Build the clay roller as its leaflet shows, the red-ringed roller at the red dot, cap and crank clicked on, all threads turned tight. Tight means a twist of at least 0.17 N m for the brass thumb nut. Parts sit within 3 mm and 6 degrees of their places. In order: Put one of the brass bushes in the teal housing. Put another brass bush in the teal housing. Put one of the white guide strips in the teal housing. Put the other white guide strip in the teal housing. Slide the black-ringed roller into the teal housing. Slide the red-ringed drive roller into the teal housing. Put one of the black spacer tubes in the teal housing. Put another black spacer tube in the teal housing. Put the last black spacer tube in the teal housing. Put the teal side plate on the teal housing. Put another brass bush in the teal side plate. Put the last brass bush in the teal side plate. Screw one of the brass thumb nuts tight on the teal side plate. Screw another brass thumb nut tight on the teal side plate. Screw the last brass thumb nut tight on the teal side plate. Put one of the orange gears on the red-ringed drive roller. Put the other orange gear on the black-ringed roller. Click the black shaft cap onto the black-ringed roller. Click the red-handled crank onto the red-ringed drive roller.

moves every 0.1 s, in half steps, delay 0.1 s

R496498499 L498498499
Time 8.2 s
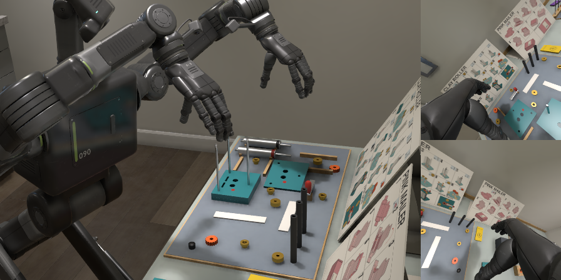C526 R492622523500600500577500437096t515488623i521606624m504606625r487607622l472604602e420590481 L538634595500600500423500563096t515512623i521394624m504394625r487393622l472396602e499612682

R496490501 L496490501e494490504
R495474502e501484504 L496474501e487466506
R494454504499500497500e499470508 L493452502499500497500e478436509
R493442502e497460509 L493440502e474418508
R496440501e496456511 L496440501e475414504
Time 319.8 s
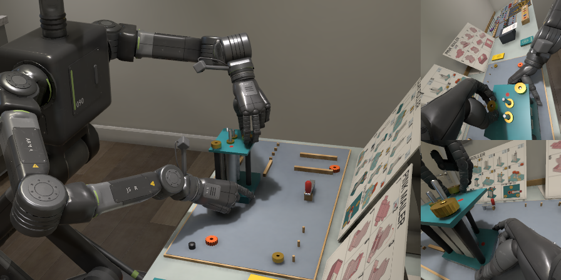C526 R503694570524565573595500469066t516492624i516602625m506545563r490543556l478542551e409647493 L514658581500600501478499597017t516469624i524436625m506436625r490460561l479461555e496634676

L501498498500622500500r500499497l500500498
L499496497500622500500
L499496497497590501500
L498496499497546501500t498487496r500499499l500499499
hold
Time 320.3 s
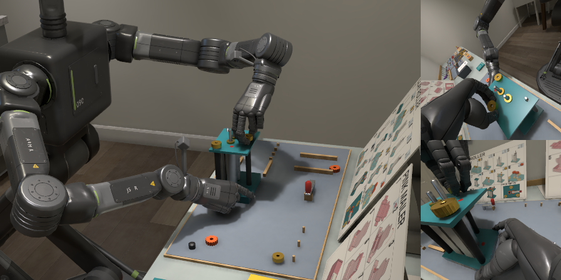C526 R503694570524564573595500469067t516492624i516602625m506545563r490543556l478542551e409647493 L515658580500600501563500578017t516469624i524436625m506436625r490459558l479460553e496632660

L496496501500504500500
Lr500499499l500499499
hold
L497496501500498500500t499492498i499504499m500503499
L497496501500492500500t500499500i500501500m500501500r500501500l500501501
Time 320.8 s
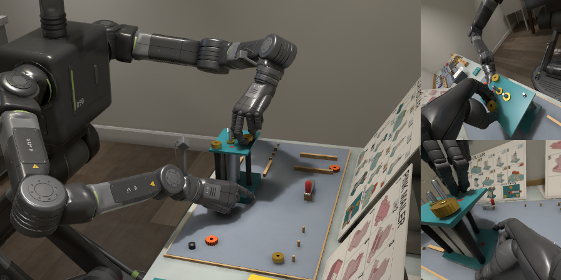C526 R503694570524564573595500469066t516492624i515602625m506545563r490543556l478542551e409647493 L515658580500600500568500573017t515469624i524436625m506436625r490458556l478459551e495631658

L499498502500472500500t500501500i500499500m500499500r500501501
L499498502500434500500t500501500i500498500m500498500e504514561
L501498504500400500500t500501500i500497500m500497500
L498498506500384500500t500502500i500497500
L496498505498380499500m500499500e498514567
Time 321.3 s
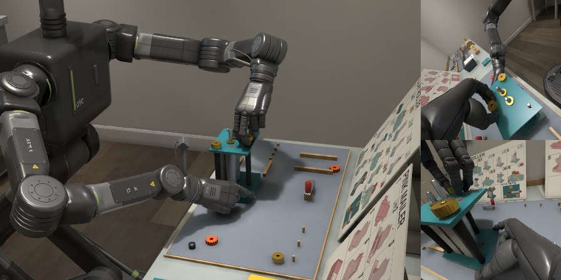C526 R503694570524564573595500469066t516492624i515602625m506545563r490543556l478542551e409647493 L515658580500600501537499593022t515471625i524434625m506434625r490459557l478460552e496633667

Rt498525503 L495498502498382499500e496518537
L495498502497382501500t500501500r500500501l501500501
L497498501497380501500i500501500
L497498501500376500500t500496500i500504500m500503500r500501509l501501507
L498498499500374500500t500494500i500505500m500505500
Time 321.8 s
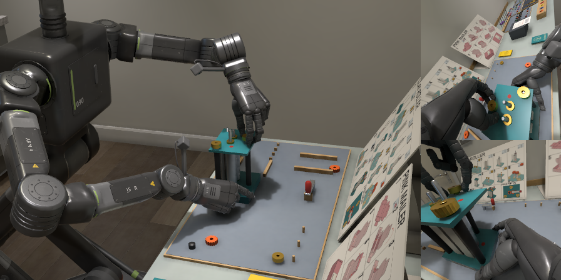C526 R503694570524564573595500469067t515492624i515602625m506545563r490543556l478542551e409647493 L515658581499600500446500584025t515473625i524432625m506433625r490459558l478460553e495636675

L498498499500386500500i500503500
L497498501501430498500t501498500m501500500
L497498501501484498500t503493498i499503499m500501499r500500499l500500499
L499498502502548501500t503489496i499505498m500504498r500500497l500500497
L501498503501592503500t503487496i499506498m499506498
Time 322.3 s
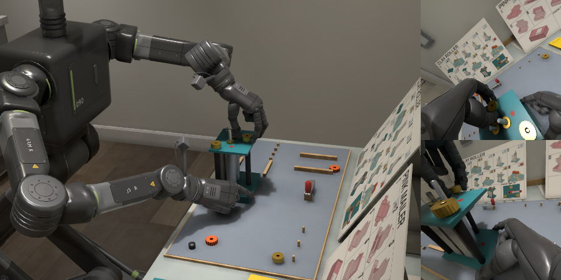C526 R503694570523564573595500470067t515492624i516602625m506545563r490543556l478542551e409647494 L514658580500600500405500530019t513470625i524435626m507435625r490460566l479461559e495635664

L502498505500616500500t503487496i499507498m500506498r500500497l501500497
L501498503498620499500r500500497
L499498502498622499500t501487496l501499498
L500498500500620500500i499508498r500500497l500500498
Rt500526503 L500498500500622500500
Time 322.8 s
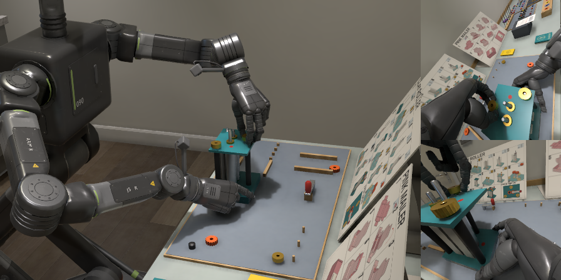C526 R503694570524564573595500469067t515492624i515602625m506545563r490543556l478542551e409647493 L515658581500600501459499591017t516468624i524435625m506437625r491460561l479460555e495636676

L500498500500622500500t500488496r499500497l500500498
L498498499499622502500
L498496499498612499500t500491498i499505499m500503499r500500499
L498496499498580499500t500497500i500501500m500501500r500500501l500500501
L497496501498534499500t500501500i500499500m500499500r501500501
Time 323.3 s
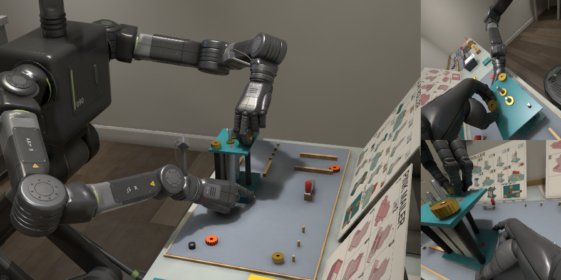C526 R503694570523564573595500470067t515492624i516602625m506545563r490543556l478542551e409647493 L515659580499600501551500586017t516469624i524436625m506437625r490460558l479460553e496634663

L497498503500466500500i500498500m500498500
L498498506501412498500t500501500i500498500m500497500e505520578
L498498506501382498500t500501500i500497500m500497500
L496498505500380500500i500499500
L495500502497380501500t500502500r500500501e494530542
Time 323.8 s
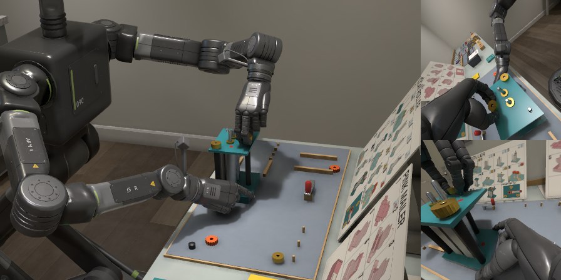C526 R503694570523564573595500470067t515492624i516602625m506545563r490543556l478542551e409647493 L515658581500600501526499597023t516471625i524433625m506434625r491460559l479460554e496635669

L497498501497378501500m500499500r499500503l501501502e494532513
L497498501498374499500t500502500r499500503l500501504
L497498501500374500500t500497500i499502500m500502500r499499506l500501506
L496498501500372500500t500494500i499505500m500504500l500500504
L498498499500378500500i499505500
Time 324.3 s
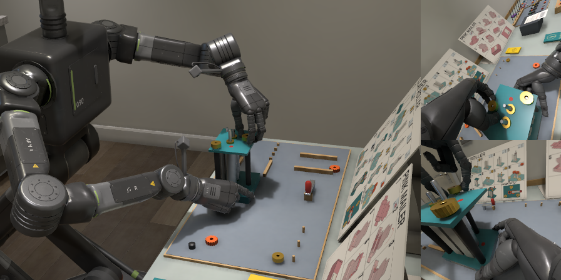C526 R503694570523564573595500470066t515492624i516602625m506545563r490543556l478542551e409647493 L514658581499600500434500575025t515473625i524433625m506433625r490460563l479461557e495639672

L498498499501418498500t500499500i500501500m500504500r500500501
L499498502503472499500t501495498i500502499m500501499
L501498504502536501500t502490497i499504499m500503499r500500497l500500498
L501498504502584501500t503485496i499506498m500504498l501500497
L501498504500612500500m500505498r500500497
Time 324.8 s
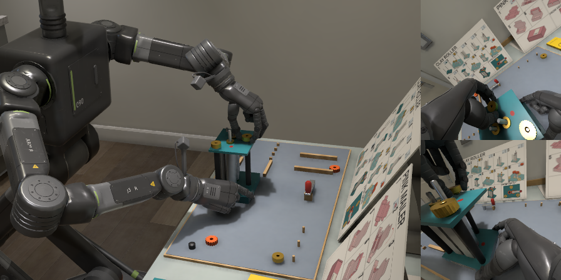C526 R503694570523564573595500470066t515492624i516602625m506545563r490543556l478542551e409647493 L514658580500600500407500536019t515470624i524436625m506436625r490460566l479461559e495639664

L501498503500622500500t501486496i499507498r500500497l501499497
L501498503499624502500t500487496m500505498r500500497
L502498501499622502500l500500498
L500498500497622501500t499488496r500500497l500500498
L500498500498620499500
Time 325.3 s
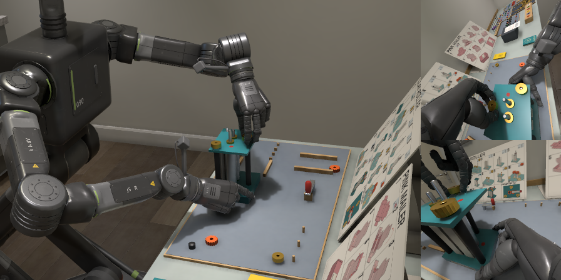C526 R503694570523564573595500470066t515492624i516602625m506545563r490543556l478542551e409647493 L515658581499600501465499594017t516469624i524435625m506436625r490460561l479460555e495639674

L500498500498620499500r500499497l500499498
L498498499498618499500t499490498i499506499m500504499
L498496499498590499500t500496499i500502499m500501499r499500500l501500500
Lt500501500i500499500m500499500r500501502l500501501
L499498502501478498500i500498500
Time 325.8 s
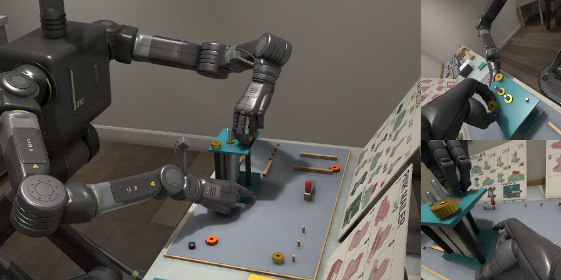C526 R503694570523564573595500470067t515492624i516602625m506545563r490543556l478542551e409647493 L515658580499600500561500579018t516470625i524436626m506437625r490459558l479460553e495635659

L499498504501422498500t500501499i500498500m500498500e504522569
L498498506500388500500t500501500i500497500m500497500
Rt501525503 L496498505500378500500
L497500503498378499500t500501500e496518554
L497498501498378499500t499502500r500500502l501500502
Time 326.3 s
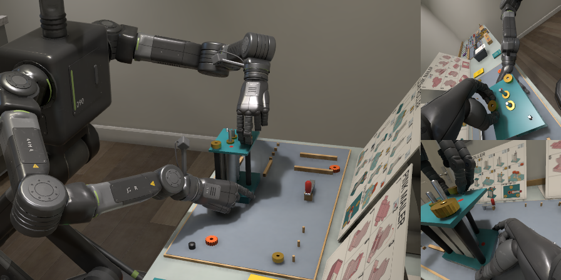C526 R503694570523564573595500470066t515492624i516602625m506545563r490543556l478542551e409647493 L515658581500600501511499599024t516472624i524432625m506433625r490460560l478461554e495638671

L496498501497376501500r500499504l500500503
L497498501499372502500t499499500i500501500m500500501r500500506l500500506
L497498501500372500500t499495500i500505500m500504501
L498498499501374498500
L497496501501410498500t500495500i500505500m500502500
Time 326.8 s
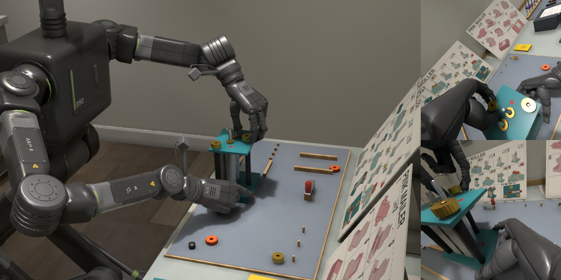C526 R503694570523564573595500470067t516492624i516602625m506545563r490543556l478542551e409647493 L514658581499600500422499563023t515472624i524433625m506433626r490460565l478461559e495639670

L497498501500460500500t501497499i500501499m500503498
L499498504500526500500t502493498i499502499m500505498r500499498l501500498
L501498504502578501500t502491497i499504498m500505498r500500497
L501498504502610501500t501492498i499504499m500503499l501500497
L501498503500624500500t499491498i499506499m500504499r500500497l501500497
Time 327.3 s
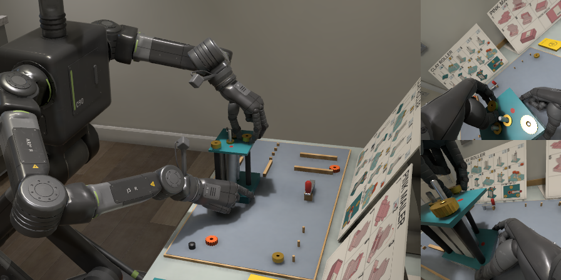C526 R503694570523564573595500470067t516492624i516602625m506545563r490543556l478542551e409647493 L514658581500600500412500548019t516469624i524435625m506436625r490460564l479461558e495639667

L501498503497626501500t499490497r500500497
L502498501497624501500t499489496i499507498m500505498r500500497l500500498
L502498501499624502500r500500497l500500498
L500498500500626500500t499489497l500500498
L500498500499626502500r500499497l500499498
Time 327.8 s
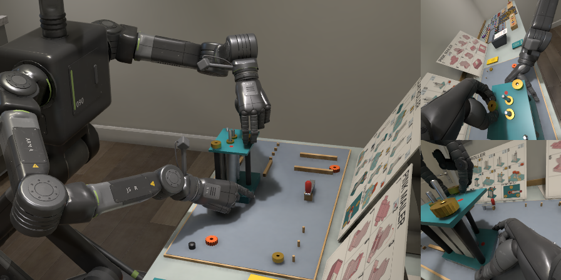C526 R503694570523564573595500470067t516492624i516602625m506545563r490543556l478542551e409647493 L515659581500600501492499600018t516469624i524436625m507436625r491460560l479461555e495639673

L498496499499624502500
L498496499497594501500
L498496499497552501500r499499499l500499498
hold
hold
